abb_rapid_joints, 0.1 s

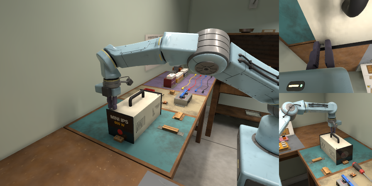R joints -46 59 -54 60 16 95 -118, 657 264 931, 0 0 -100, -100 0 0, 14. Torso joints 455. Camera 276 684 1209, 48 -79 -37, -86 -52 -1
MoveAbsJ [-45.6,58.8,-53.6,60.4,16.3,94.7,-118.3], vmax, fine, tool0;
g_MoveTo 13.6;
Set_torso [455.0];

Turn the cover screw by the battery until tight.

MoveAbsJ [-44.0,60.1,-53.0,56.8,15.3,96.8,-118.0], vmax, fine, tool0;
g_MoveTo 13.1;
